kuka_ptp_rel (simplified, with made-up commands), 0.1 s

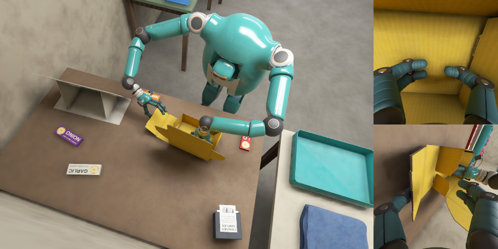R joints 50 66 -49 86 134 -57 -106, 486 -190 84, 4 85 -53, -33 51 79, 83, tips 0 -50 145, 12 51 147, -12 50 146. L joints 80 41 -79 95 73 -76 -9, 463 83 2, 4 -1 -100, -15 99 -2, 29, tips 0 24 129, 12 -23 130, -12 -23 131. Torso joints 464. Base. Camera 948 247 1146, -42 -22 -88, -56 83 5

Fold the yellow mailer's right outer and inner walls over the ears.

R: PTP_REL {A1 -0.10, A2 -0.40, A3 0.84, A4 -0.21, A5 1.16, A6 -0.85, A7 -0.26}
R: GRIP(68.0)
R: SET_index({index_x 0.0, index_y -4.3, index_z -4.1})
R: SET_middle({middle_x 0.0, middle_y -4.5, middle_z -5.5})
L: GRIP(39.2)
